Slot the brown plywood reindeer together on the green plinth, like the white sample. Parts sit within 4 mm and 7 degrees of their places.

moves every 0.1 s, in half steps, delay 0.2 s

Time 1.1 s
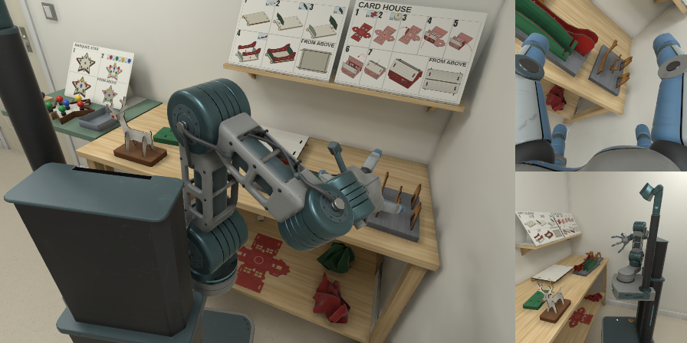C535 R561602387543550575585507447160t500407658i593500658m500593658r407500658e481547356

hold
R500494500
R500482500e500482500
R500464500e500464500
R500450500e500454500
R500448500e498456502
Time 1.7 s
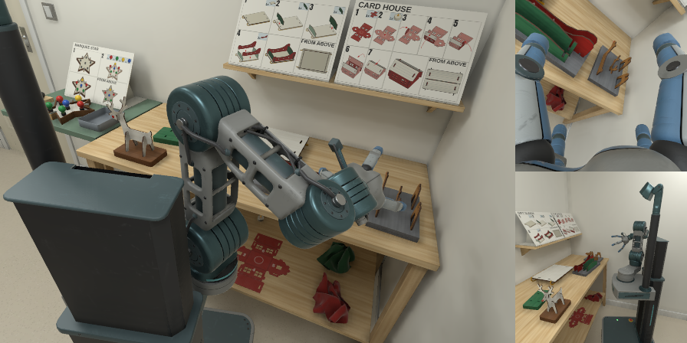C535 R561600387543550575585507447160t500407658i593500658m500593658r407500658e481546356

R500452500e498458500
R500458500e500458500
R500464500e502458500
R500476500e502462498
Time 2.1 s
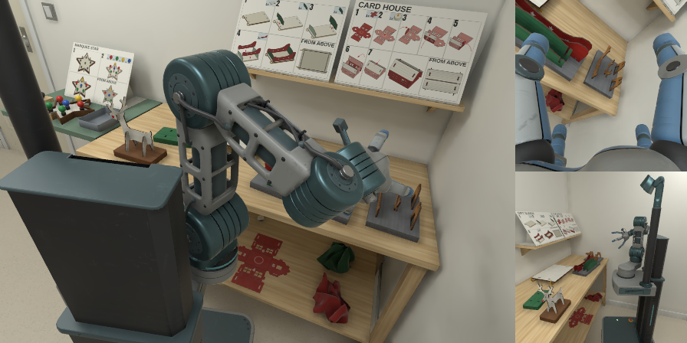C535 R561589387543550575585507447160t500407658i593500658m500593658r407500658e481536356

hold
hold
hold
hold
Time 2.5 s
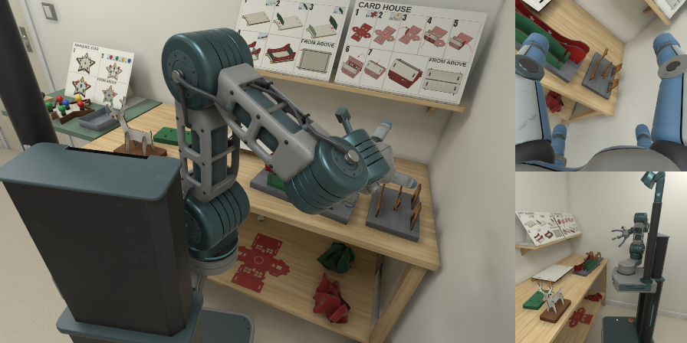C535 R561585387543550575585507447160t500407658i593500658m500593658r407500658e481529356

hold
B500500498
B500500492
B500500482
B500500471
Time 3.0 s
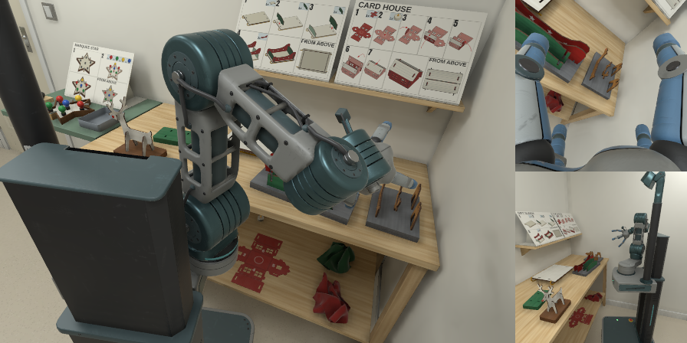C535 R561585387543550575584507447160t500407658i593500658m500593658r407500658e481530356

B500500461
B500500452
B500500445
R500500498 B500500438
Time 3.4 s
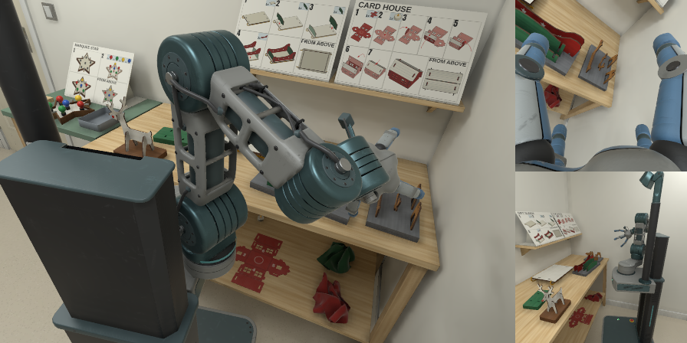C535 R562585378549550572580507441160t500407658i593500658m500593658r407500658e479529353

B500500432
B500500427
B500500423
B500500420
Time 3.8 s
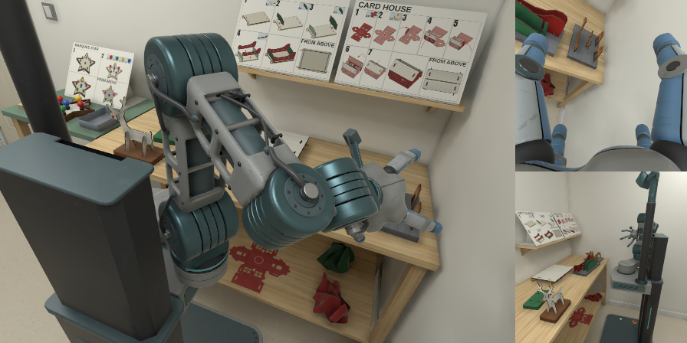C535 R561585357561550562568507427160t500407658i593500658m500593658r407500658e476530348

B500500419
B500500420
B500500421
B500500424
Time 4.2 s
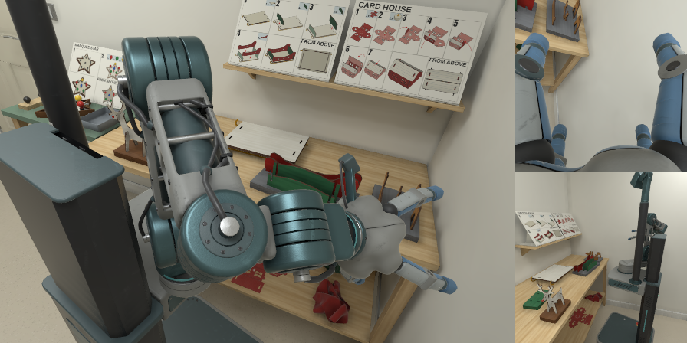C535 R555585331574550546549507413160t500407658i593500658m500593658r407500658e469530343

B500500428
B500500433
B500500439
B500500447
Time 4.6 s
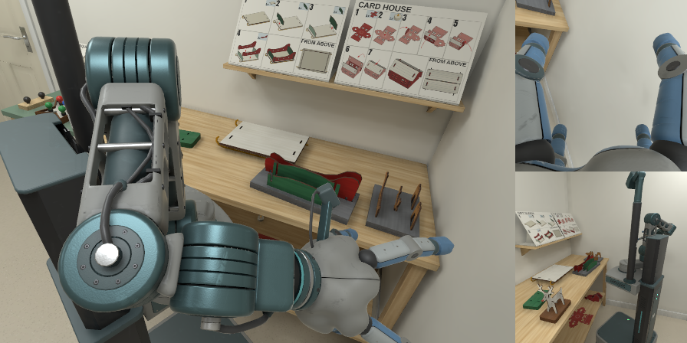C535 R543585309582550527527507404160t500407658i593500658m500593658r407500658e462530339

B500500455
B500500464
B500500474
R502500502 B500500484
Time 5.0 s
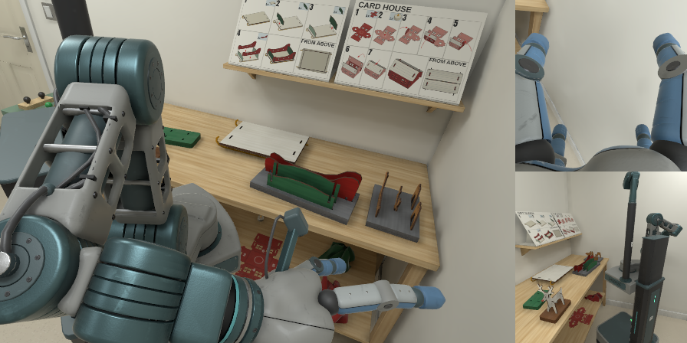C535 R531585294586550513511507401160t500407658i593500658m500593658r407500658e456530337

hold
B502500506
B504500518
B507500531
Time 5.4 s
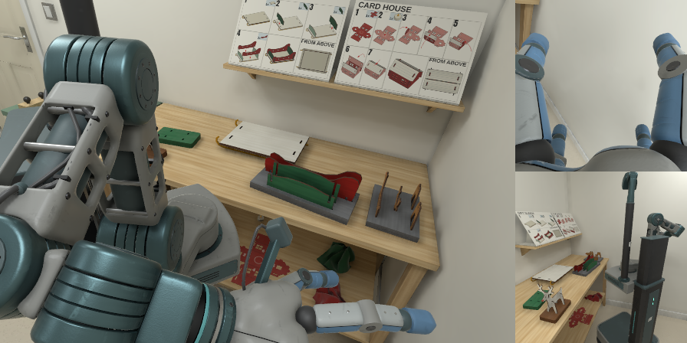C535 R526585290586550508505507400160t500407658i593500658m500593658r407500658e454530337

R502500502 B510500543
B513501553
B516501562
R502500502 B517501568
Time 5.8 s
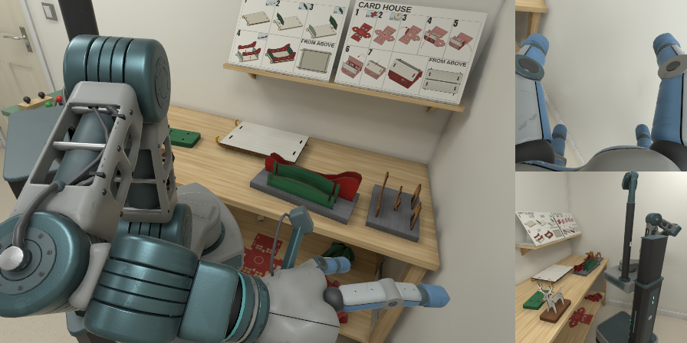C535 R535585298585550516514507401160t500407658i593500658m500593658r407500658e460529339

B518501572
B519501575
B520501577
B519501576
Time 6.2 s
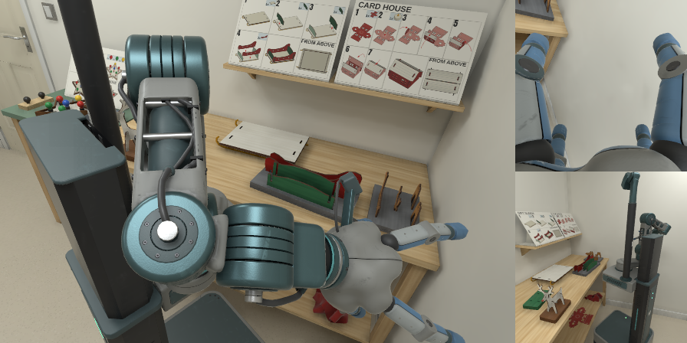C535 R555585321581550532533507406160t500407658i593500658m500593658r407500658e472529346

B518501573
B517501567
B515501560
B513501551
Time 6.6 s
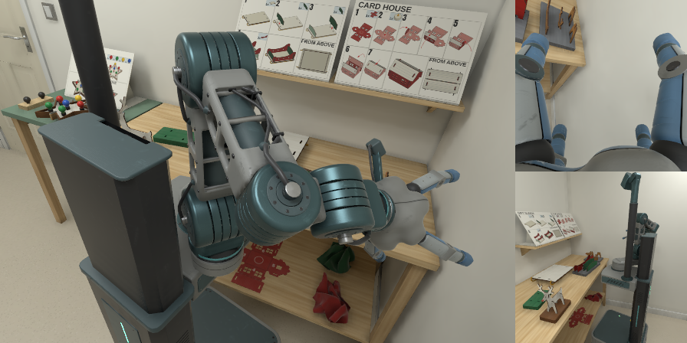C535 R571585351571550550554507416160t500407658i593500658m500593658r407500658e484529357

B510501540
B507501528
B504500515
R498498496
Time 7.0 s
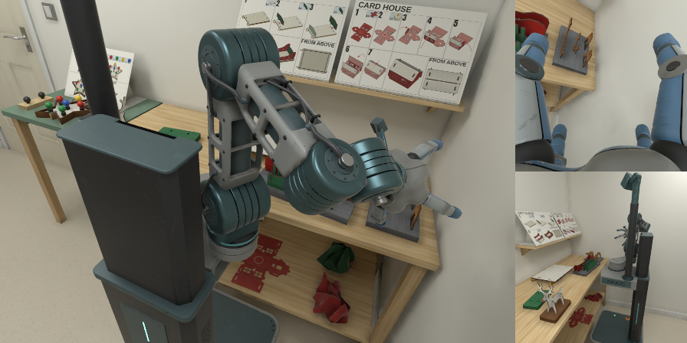C535 R577585373562550560566507425160t500407658i593500658m500593658r407500658e491529366

hold
R500500498
hold
hold
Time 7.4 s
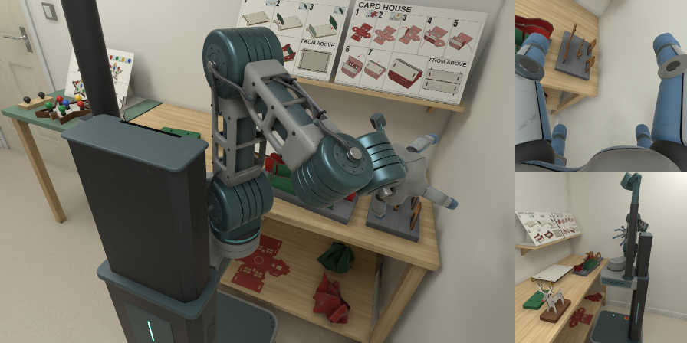C535 R578585377561550562568507427160t500407658i593500658m500593658r407500658e492529367

hold
R527500531492490502500t500509500i491500500m500491500r509500500e512500497
R555504562486480505500t500512500i488500500m500488500r512500500e536500500
R572518579480474507500t500511500i489500500m500489500r511500500e558502505
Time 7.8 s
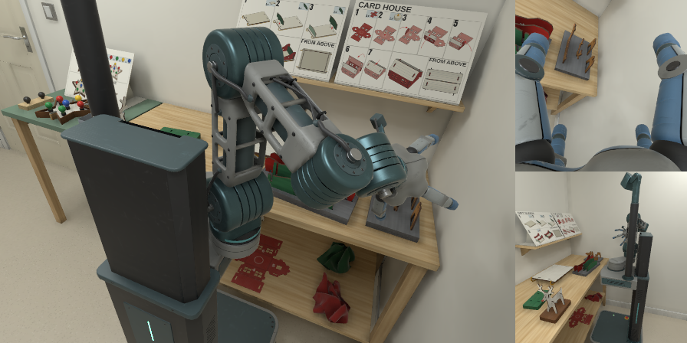C535 R578585377560550562568507427160t500407658i593500658m500593658r407500658e492529367

R572532579478472505500t500511499i490500499m500490499r510500499
R567540577476470503500t500511500i489500500m500489500r511500500
R567546575476470501500t500511500i489500500m500489500r511500500
R565548575476470501500t500512500i489500500m500489500r511500500
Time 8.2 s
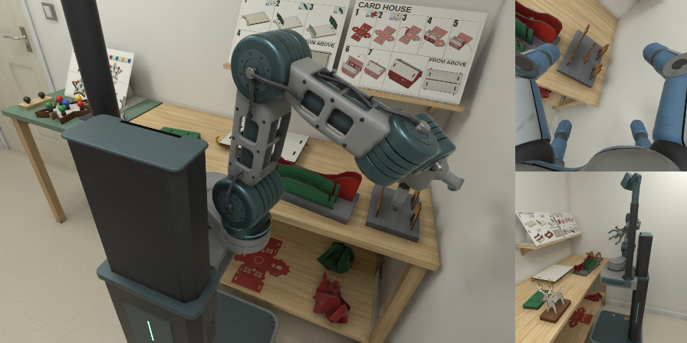C535 R592590393545561565581501442135t500424658i578500658m500578658r422500658e503530367

R561548571476470499500t500511500i489500500m500489500r511500500
R559548569476470497500t500511500i489500500m500489500r511500500
R559550567476470495500t500512500i489500500m500489500r511500500
R559550567476470493500t500512500i489500500m500489500r511500500
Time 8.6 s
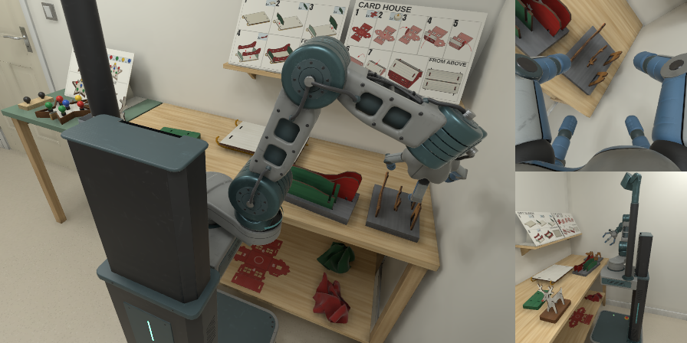C535 R605601408530573562592493463107t500438658i565500658m500565658r435500658e522532371

R559550567476472493500t500512500i488500500m500488500r512500500
R559550569478472491500t500512500i488500500m500488500r512500500
R559552571477470489500t500512500i488500500m500488500r512500500
R559552571477470487500t500513500i487500500m500487500r513500500
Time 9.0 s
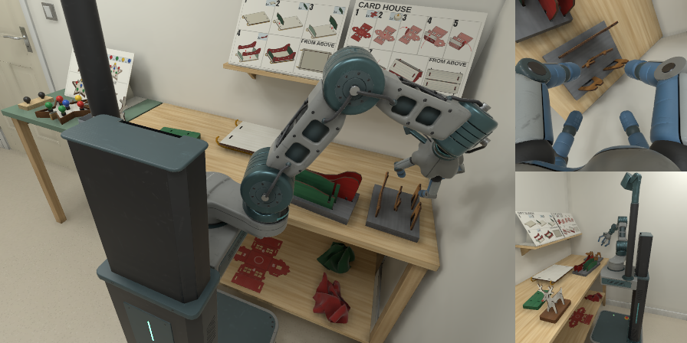C535 R617612422520582554598485486079t500453658i551500658m500551658r449500658e539537379

R561552571479470485500t500513500i487500500m500487500r513500500
R563552573481470485500t500506500i487500500m500487500r513500500
R565552573483472485500t500506500i488500500m500488500r512500500
R561542569485476485500t500507498i490500497m500490497r510500497e553554556
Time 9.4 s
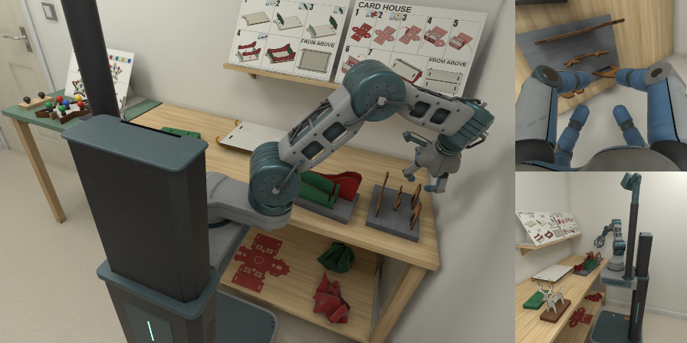C535 R630623437516588546597477511047t500470658i536500658m500536658r464500658e553545391

R551530560487482487500t500503499i496500499m500496499r504500499e540548546
R532514535494490490500i499500500m500499500r501500500
R513504511t500498501
R502498498500500498500
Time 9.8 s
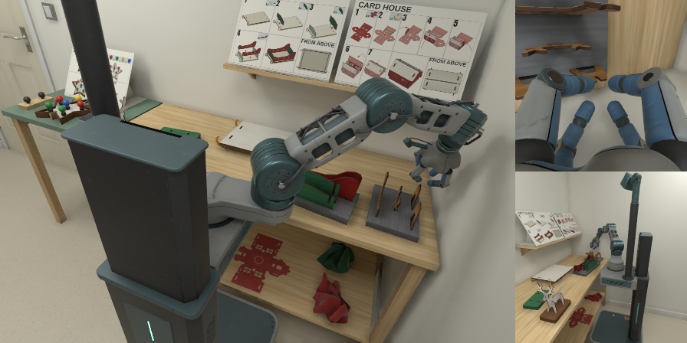C535 R641631450516590539591471529032t500475657i526500657m500526657r474500657e565556403

hold
hold
R504526508
R509552512t500505500i495500500m500495500r505500500
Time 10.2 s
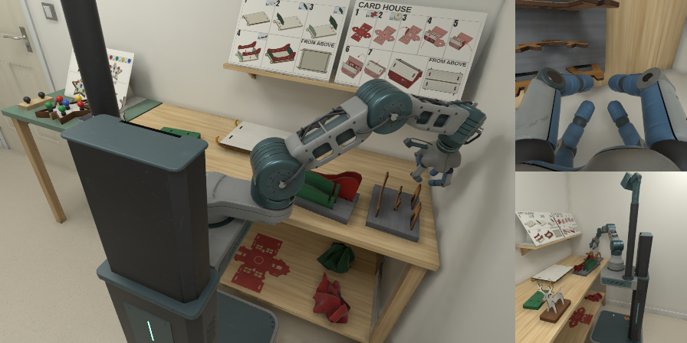C535 R642631451517590539590470530034t500473658i527500657m500527657r473500657e566557404

R509562514500502500500
R506554508t500505500i495500500m500495500r505500500
R500542504t500505500i495500500m500495500r505500500
R500532502t500505500i495500500m500495500r505500500
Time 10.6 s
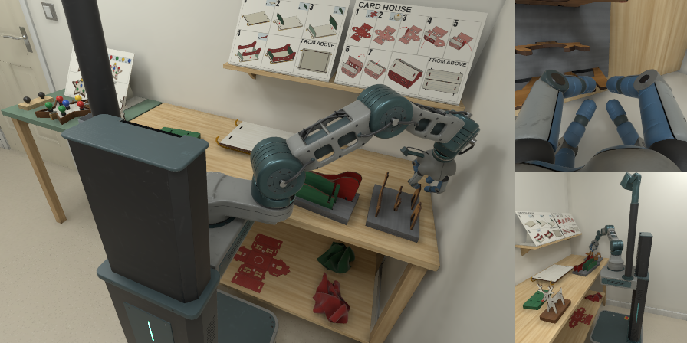C535 R644641453517590539591470530026t500478658i523500657m500523657r477500657e568561406

R500516502t500505500i495500500m500495500r505500500
R500506500t500505500i495500500m500495500r505500500
Rt500506500i495500500m500495500r505500500
Rt500500499i495500500m500499500r501500500
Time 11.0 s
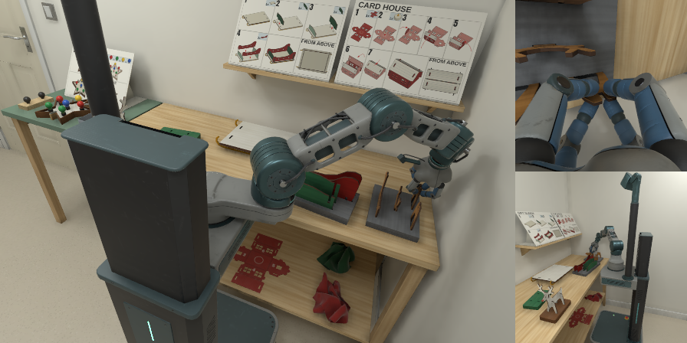C535 R644647453518590539591470529015t500483658i517500658m500517658r483500658e570563407

Rt500504497i494500496m500493496r507500496
Rt500509494i488500492m500486492r514500492
Rt500513493i483500489m500481489r519500489
R500486500t500512494r517500490
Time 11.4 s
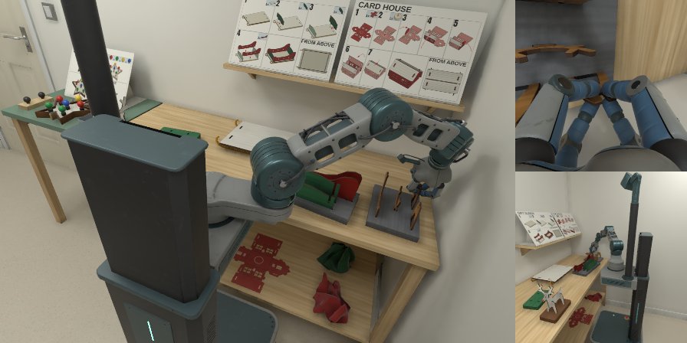C535 R644647453518590539591470529011t500485657i514500657m500515658r485500657e570563407

R500462500t500511495i484500491
R498434500
R496410502
R480402509500498500500
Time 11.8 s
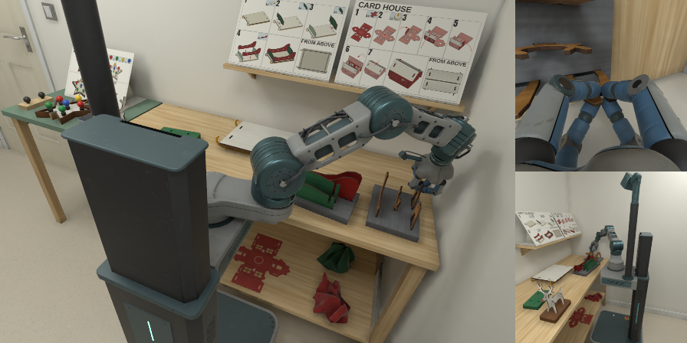C535 R644642453518590539591470529009t500487657i514500656m500514657r486500657e569562407

R453408520
R427424531
R410440538500498500500e428438499
R402456542500496502500e426446497
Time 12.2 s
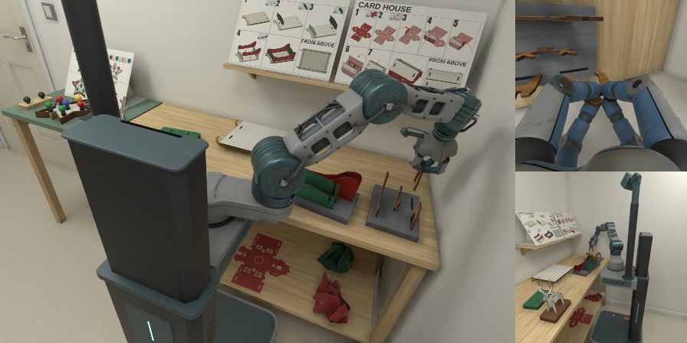C535 R637623456518590539590469530008t500487657i514500656m500514657r486500657e563553407

R398468543e424450499
R396476545e424454501
R394482545498498502500e426462499
R394484545498496500500
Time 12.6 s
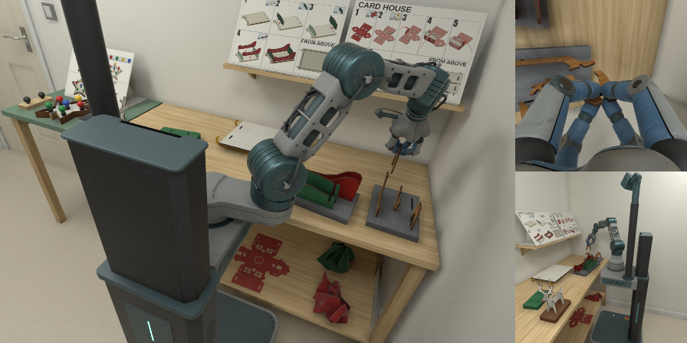C535 R617614465517590540590469531008t500487657i514500656m500514657r486500657e547540407

R394488545500496500500
R394492547500496502500
R394494547
R394498547
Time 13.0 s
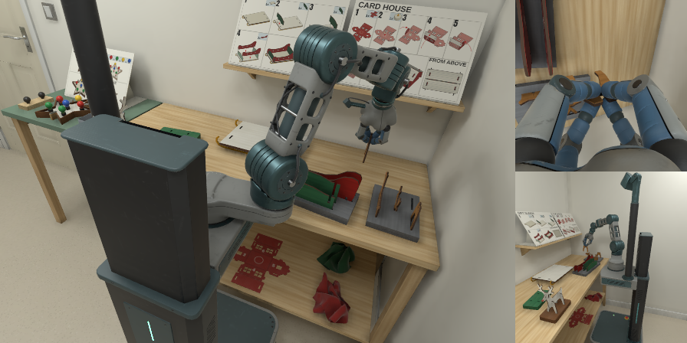C535 R594611474517590540589469533008t500487657i514500656m500514657r486500657e531533406

R392498547500496500500
R392500545
R394502545
R394502547498498502500
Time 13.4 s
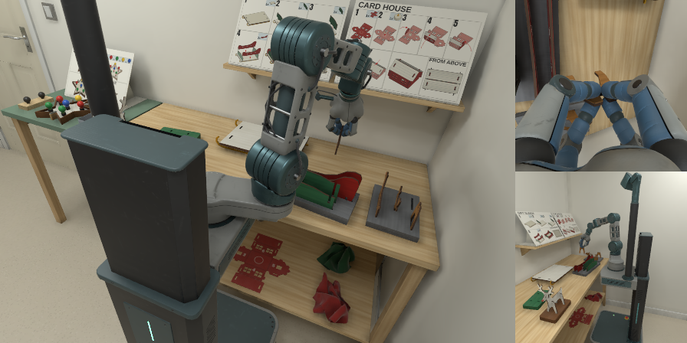C535 R572610484516590540589469535008t500487657i514500656m500514657r486500657e519530405

R394502547498496502500
R394504545
R394506545500496500500e498500510
R394508547
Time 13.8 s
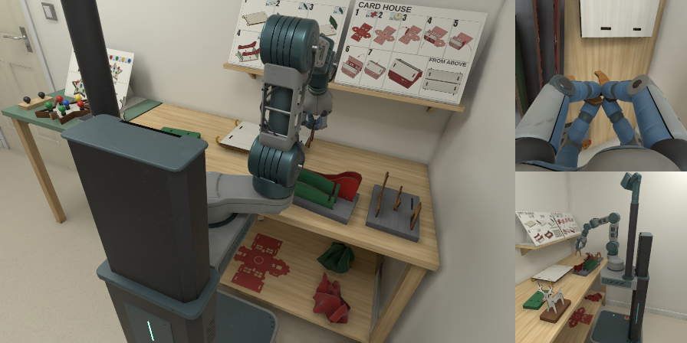C535 R550611494515590540588470536008t500487657i514500656m500514657r486500657e513529405

R394508545
R394510547500496502500
R394510547
R394510545500496500500
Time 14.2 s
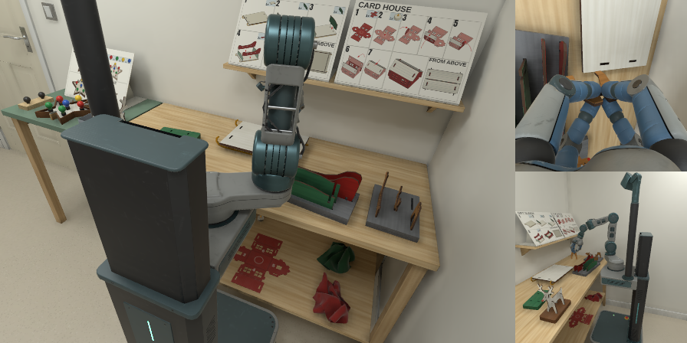C535 R527613503514590540587470538008t500487657i514500656m500514657r486500657e513529409

R392512545
R394512545
R394512545502498500500
R394512545502496500500
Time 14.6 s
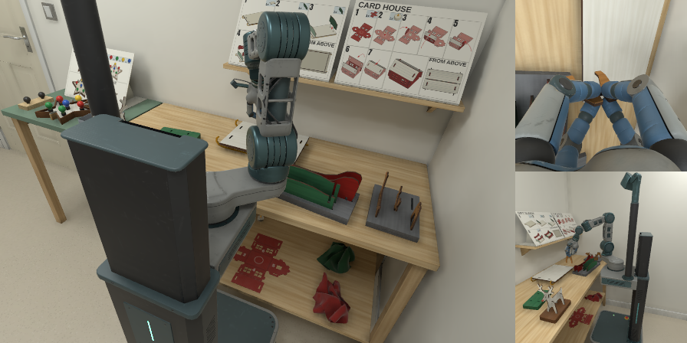C535 R505615513513591540587470540008t500487657i514500656m500514657r486500657e511529420

R394516545500496500500
R396516547
R396516547500498500500
R394516545502496500500
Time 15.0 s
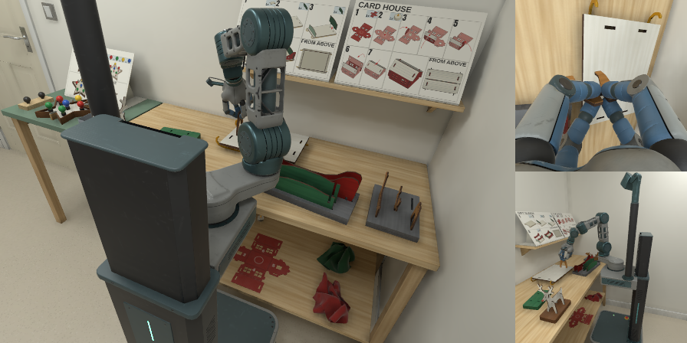C535 R483618522513591541586470541008t500487657i514500656m500514657r486500657e502530435

R394518543502496500500
R396518543e429522561
R396520545500498500500e428526557
R396520545500496502500e426530557
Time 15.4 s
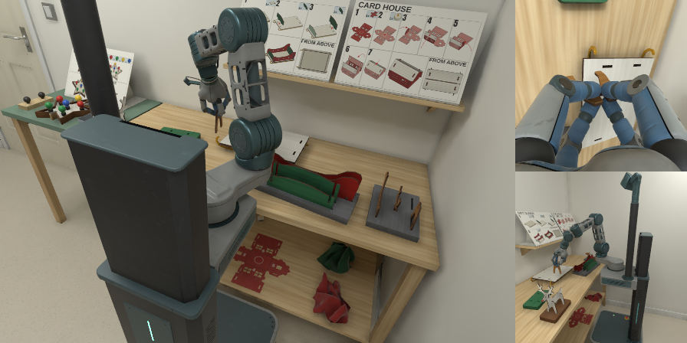C535 R461622532512590541585469543008t500487657i514500656m500514657r486500657e489532449

R396522545502496502500
R396524543
R396524543502498500500
R396526545502496500500
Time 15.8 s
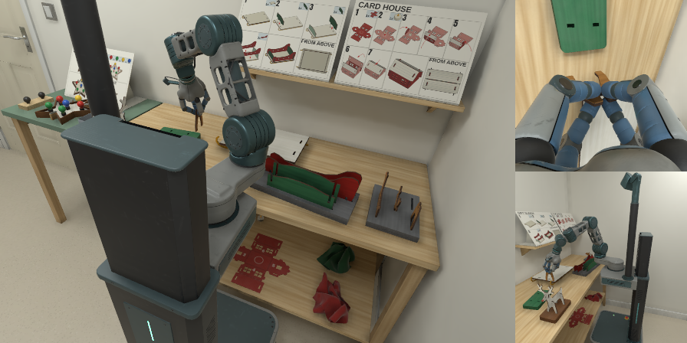C535 R439626541511591541584470544008t500487657i514500656m500514657r486500657e473538462

R398528545
R402532542
R408534540502498500500
R433528529
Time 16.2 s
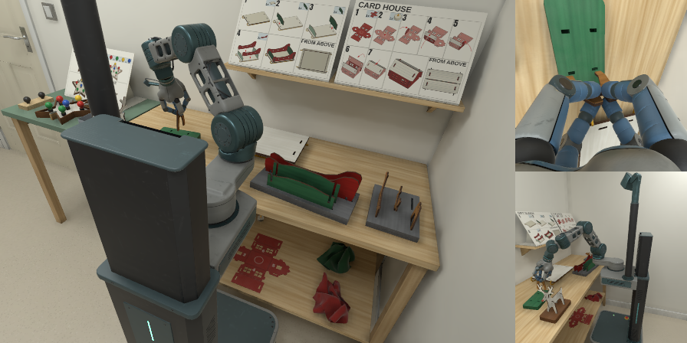C535 R417632551511591541584470545008t500487657i514500656m500514657r486500657e454546473

R469514513
R494502504502498502500
hold
hold
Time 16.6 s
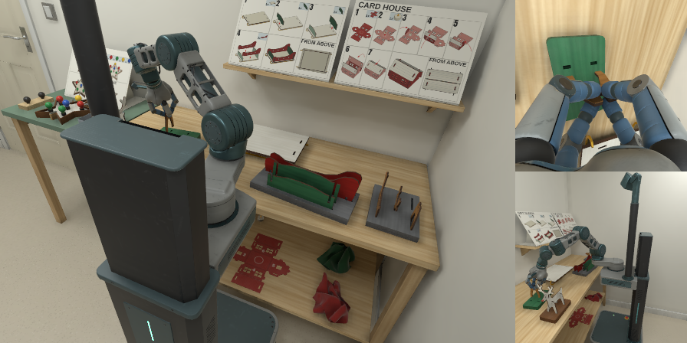C535 R405637556511590541583469546008t500487657i514500656m500514657r486500657e441554479

R490516504
R482528507
R484524507
hold
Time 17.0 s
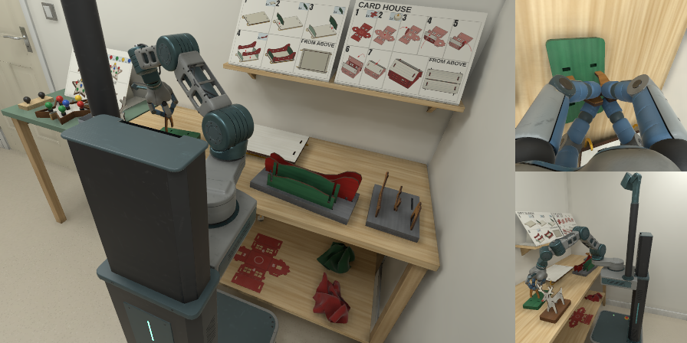C535 R404639556510590542583469546008t500487657i514500656m500514657r486500657e441555479

hold
hold
hold
R500502498498500500500
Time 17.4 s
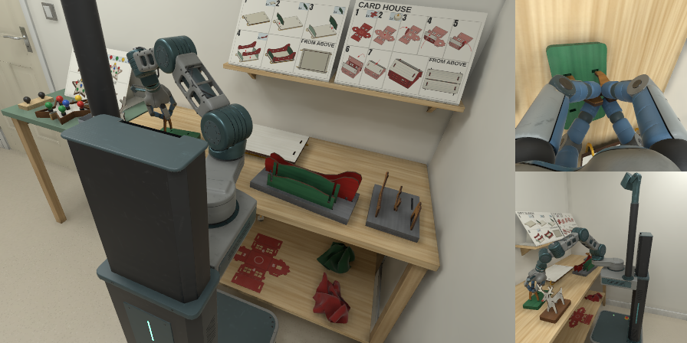C535 R403641557510590542583469546008t500487657i514500656m500514657r486500657e439557480

R500506498496500500500
R500510500
R500510500
R500510500
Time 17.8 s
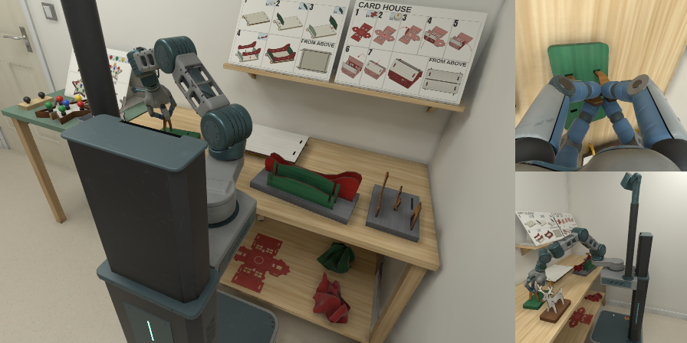C535 R403642557510591540583470547008t500487657i514500656m500514657r486500657e439557480

R500512500
R500512500
R502512498
R500510498
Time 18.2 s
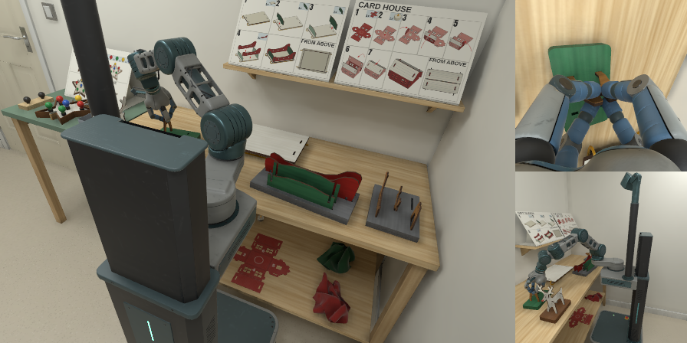C535 R403644557510591540583470547008t500487657i514500656m500514657r486500657e438558481

R500510500
R500508500t500505498i492500496m499491496r509500496
Rt500500499i499500500m500501500r500500501
Rt500498500i502500500m500502500r498500500
